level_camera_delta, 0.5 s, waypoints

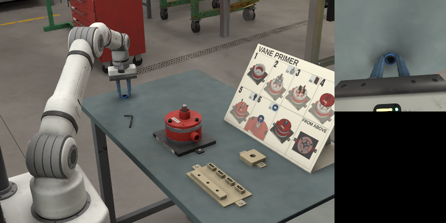R -212 765 1703, 1 100 -1, -98 1 -17, 28. Camera 1632, -2 45 89, 100 4 0

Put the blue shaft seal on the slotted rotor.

R512472483500500500472
